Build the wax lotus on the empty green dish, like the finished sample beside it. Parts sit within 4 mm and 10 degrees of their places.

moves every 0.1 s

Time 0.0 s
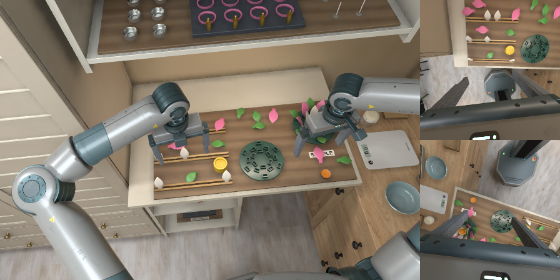C560 R572712363500600500403500474128e640616319 L470709357500600500597500526128e401657310

R500499499 L500499498
L500498493
L501497484
L503495468
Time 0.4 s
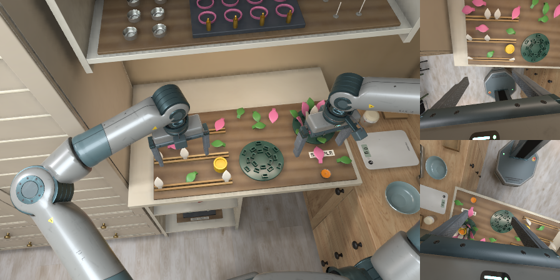C560 R572712363500600500403500474128e640616319 L470709355500600500597500526128e400657309

R499499498 L505494451
L506492438e484490480
L506491432e484488478
L507491430e486486478
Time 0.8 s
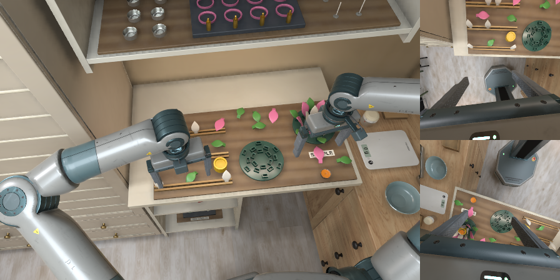C560 R571712363500600500403500474128e640616320 L471706335500600501597500526128e395653303

L507492429e488486479
L507492431e491485480
R500499499 L507492435e493484482
L506493446e495486485
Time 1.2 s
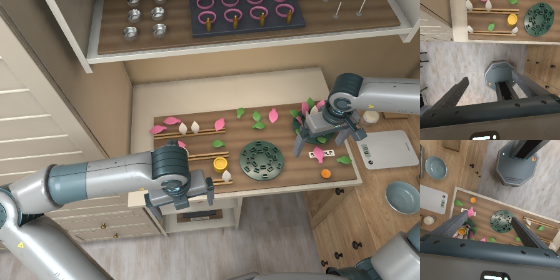C560 R571712363500600500403500474128e640616320 L473704312500600501597500526128e391648296

L504495460
L503497475
hold
hold
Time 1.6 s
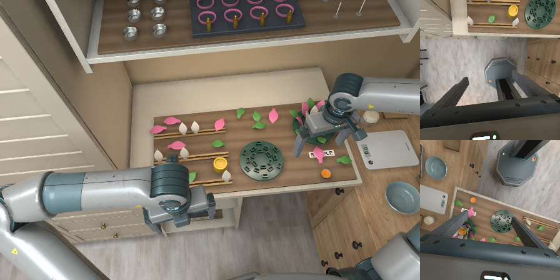C560 R571712363500600500403500474128e640616320 L474703304500600500597500526128e390644293

L500499498
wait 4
L500499498
hold
hold
L500499498
hold
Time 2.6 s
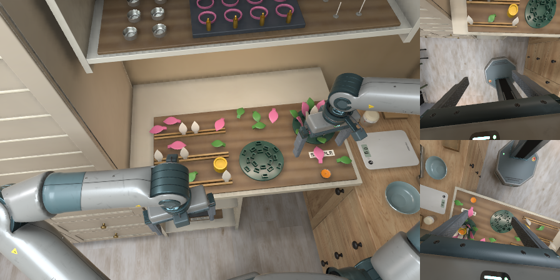C560 R571712363500600500403500474128e640616320 L474703304500600500597500526128e390644293

hold
B500501500
B503506500
B507516500
B512527500
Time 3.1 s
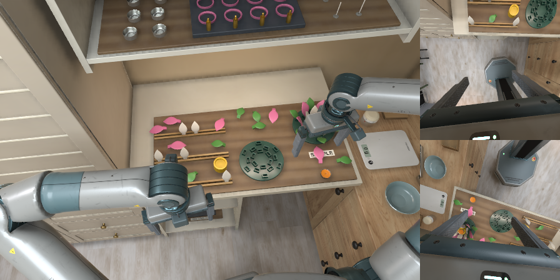C560 R570712363499600500403499474128e637616320 L472703304499600500597501526128e387644293

B517537500
B521546500
B524553500
B525557500
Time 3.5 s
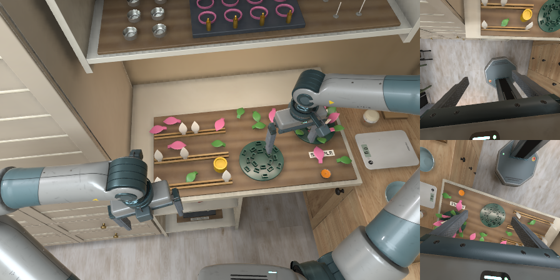C560 R547712367500600500403500474128e615616324 L450703308500600500597500526128e366645296

B526559500
B527559500
B527558500
B525554500
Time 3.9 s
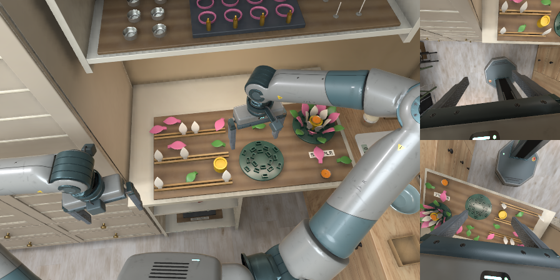C560 R520712371500600500403500474128e588616328 L422703312500600500597500526128e339644301

B522549500
B518542500
B514533500
B510523500
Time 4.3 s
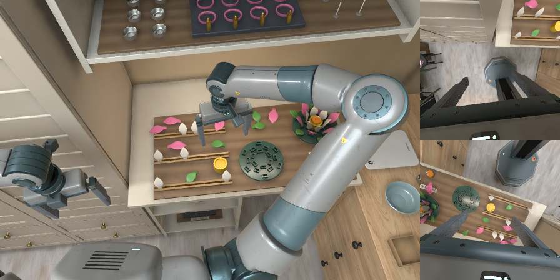C560 R499712374500600500403500474128e568616331 L401703315500600500597500526128e319644304

B506512500
hold
hold
hold
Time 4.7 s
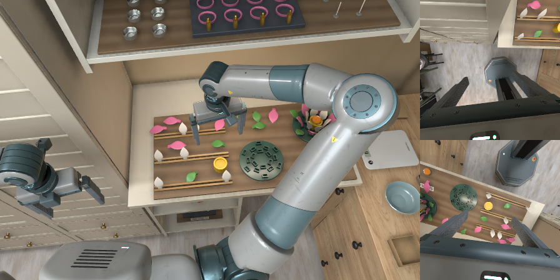C560 R497712375500600500403500474128e565616332 L399703316500600500597500526128e316644305

hold
hold
hold
hold
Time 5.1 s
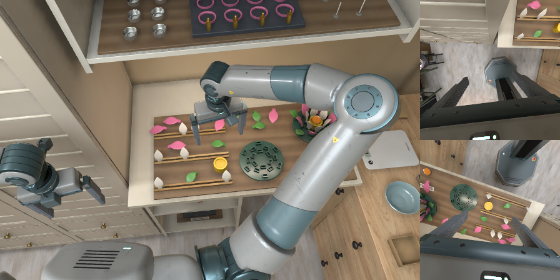C560 R496712375500600500403500474128e565616332 L399703316500600500597500526128e315644305

hold
hold
hold
R501499499
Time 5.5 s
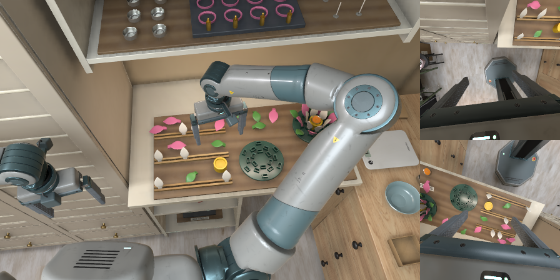C560 R497712375500600500403500474128e565616332 L399703316500600500597500526128e315644305

R503498500500501500500
R506498500501503500500
R509497501501504500500
R512496501501505500500
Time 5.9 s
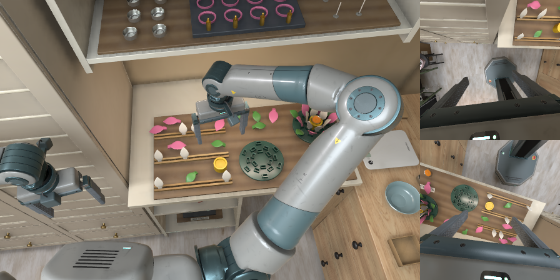C560 R498711375500600501403500476128e566616331 L399703316500600500597500526128e315644305

R515495502501506500500e509500491
R518495502502507501500e511500489
R520495502502508501500e513501487
R523495501502509501500e516502486
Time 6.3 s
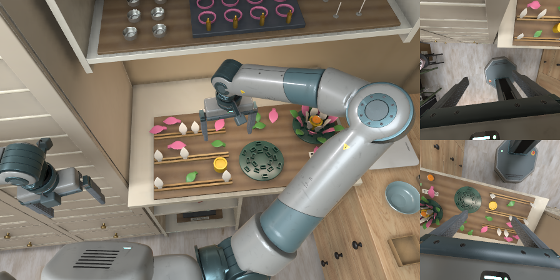C560 R504710376499600502401499484128e571617326 L399703316500600500597500526128e315644305

R525495501502510501500e517504484
R527495501502511501500e518505483
R529496500502512501500e520507482
R531497499502513502500e521508480
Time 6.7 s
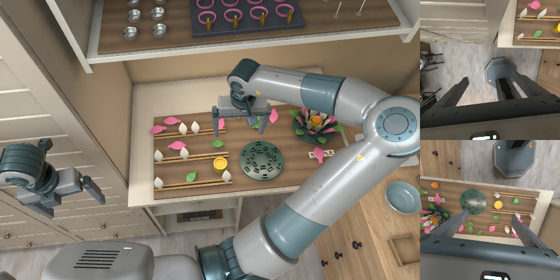C560 R513709377497600505400498497128e577619320 L399703316500600500597500526128e315644305

R531498498502513503500e523510479
R532499497501514503500e523512479
R532501496501514503500e524514479
R532503495500515503500e525517479
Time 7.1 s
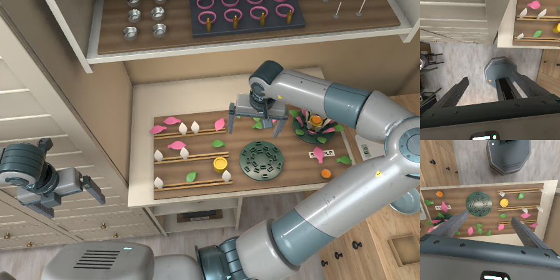C560 R524709376494600507401493513128e586623311 L399703316500600500597500526128e315644305

R530505494500515504500e524519479
R529507493500515505500e524522479
R527509492500515505500e524524480
R525512491499514506500
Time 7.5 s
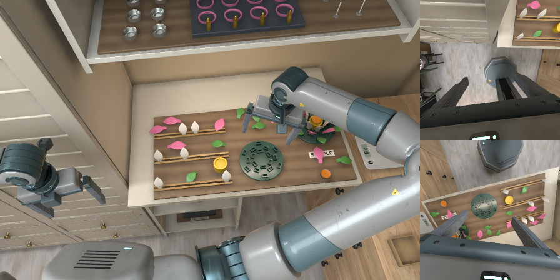C560 R534711374490599509406487530128e595631303 L399703316500600500597500526128e315645305

R522514491498514506500
R519517491498514507500e521532486
R515519491497513507500e520535489
R510521491496512507500e520538492
